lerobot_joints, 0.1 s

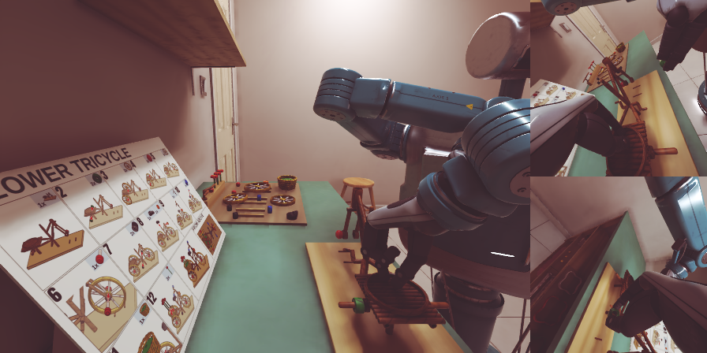R joints 131 11 -92 131 78 -107 84, 420 -62 918, 13 -50 -85, 93 36 -7, 6, tips 15 33 124, 15 62 125, 7 45 65. L joints 102 -1 -65 52 101 -85 -54, 579 -75 892, 0 0 -100, 29 96 0, 0, tips 15 -38 124, 16 -56 126, 6 -44 74. Torso joints 137. Base. Camera 923 10 1121, -69 -67 -25, -69 72 -1
{"right_j1.pos": 131.0, "right_j2.pos": 10.8, "right_j3.pos": -91.9, "right_j4.pos": 130.7, "right_j5.pos": 77.6, "right_j6.pos": -107.4, "right_j7.pos": 83.5, "right_grip.pos": 6, "right_thumb_x.pos": 15.4, "right_thumb_y.pos": 33.1, "right_thumb_z.pos": 124.3, "right_index_x.pos": 15.3, "right_index_y.pos": 62.4, "right_index_z.pos": 125.2, "right_middle_x.pos": 6.8, "right_middle_y.pos": 44.8, "right_middle_z.pos": 64.5, "left_j1.pos": 102.3, "left_j2.pos": -1.3, "left_j3.pos": -64.8, "left_j4.pos": 52.1, "left_j5.pos": 100.6, "left_j6.pos": -85.0, "left_j7.pos": -54.5, "left_grip.pos": 0, "left_thumb_x.pos": 14.9, "left_thumb_y.pos": -37.8, "left_thumb_z.pos": 124.4, "left_index_x.pos": 16.0, "left_index_y.pos": -56.4, "left_index_z.pos": 125.6, "left_middle_x.pos": 6.2, "left_middle_y.pos": -43.5, "left_middle_z.pos": 74.2, "t1.pos": 136.9, "forward.pos": 0.0, "left.pos": 0.0, "turn_left.pos": 0.0}

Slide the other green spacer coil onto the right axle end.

{"right_j1.pos": 131.3, "right_j2.pos": 4.8, "right_j3.pos": -96.3, "right_j4.pos": 126.2, "right_j5.pos": 72.7, "right_j6.pos": -107.1, "right_j7.pos": 76.5, "right_grip.pos": 0, "right_thumb_x.pos": 16.4, "right_thumb_y.pos": 38.2, "right_thumb_z.pos": 122.1, "right_index_x.pos": 16.1, "right_index_y.pos": 56.2, "right_index_z.pos": 123.7, "right_middle_x.pos": 6.8, "right_middle_y.pos": 44.8, "right_middle_z.pos": 64.7, "left_j1.pos": 102.0, "left_j2.pos": -1.3, "left_j3.pos": -65.1, "left_j4.pos": 52.0, "left_j5.pos": 100.4, "left_j6.pos": -84.8, "left_j7.pos": -54.7, "left_grip.pos": 0, "left_thumb_x.pos": 15.8, "left_thumb_y.pos": -36.1, "left_thumb_z.pos": 124.5, "left_index_x.pos": 15.0, "left_index_y.pos": -58.8, "left_index_z.pos": 125.8, "left_middle_x.pos": 6.2, "left_middle_y.pos": -43.6, "left_middle_z.pos": 73.6, "t1.pos": 136.6, "forward.pos": 0.2, "left.pos": 0.0, "turn_left.pos": 0.0}
